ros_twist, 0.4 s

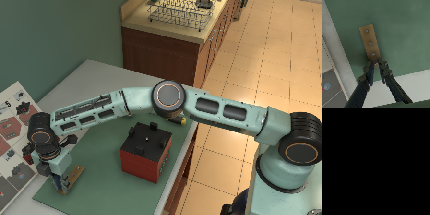R 682 223 37, 0 0 -100, -100 -1 0, 16. Base. Camera 223 575 855, 24 -70 -67, -93 -36 5

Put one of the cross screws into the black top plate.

twist: {linear: {x: 0.002, y: 0.000, z: -0.003}, angular: {x: 0.00, y: 0.00, z: 0.00}}
gripper: {position: 0.000}
cmd_vel: {linear: {x: 0.000, y: 0.000}, angular: {z: 0.000}}
